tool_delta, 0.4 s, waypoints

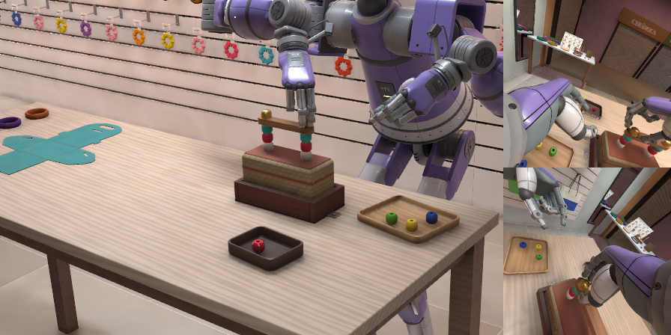R 81 534 1630, 0 100 0, 3 0 -100, 30, tips 15 24 124, 24 69 125, 6 69 125, -10 41 66. L 220 510 1557, -78 57 25, 30 0 95, 22, tips 15 -21 124, 15 -73 125, 6 -43 74, -10 -40 66. Base. Camera 736, -2 36 93, 100 5 0

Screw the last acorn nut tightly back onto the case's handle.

R501500500500500499487t500508500i500491500m500491500r500500500 L500500500t500500500i500501500m500500500r500500500 B500500500
